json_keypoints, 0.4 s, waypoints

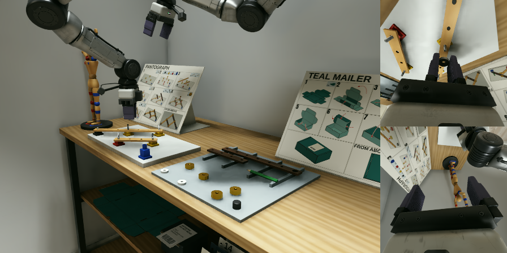R 494 237 396, 15 35 -93, -85 53 6, 94. L 400 341 95, 0 0 -100, 99 -11 0, 21. Camera -702 146 336, 97 -3 -25, -3 -100 -1
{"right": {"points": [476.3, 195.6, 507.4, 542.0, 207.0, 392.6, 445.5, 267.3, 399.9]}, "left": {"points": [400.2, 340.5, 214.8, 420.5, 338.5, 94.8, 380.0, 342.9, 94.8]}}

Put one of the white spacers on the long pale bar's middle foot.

{"right": {"points": [476.4, 195.3, 507.3, 542.1, 206.5, 392.4, 445.6, 266.8, 399.7]}, "left": {"points": [402.4, 351.4, 208.5, 412.4, 349.9, 88.5, 392.2, 352.2, 88.5]}}
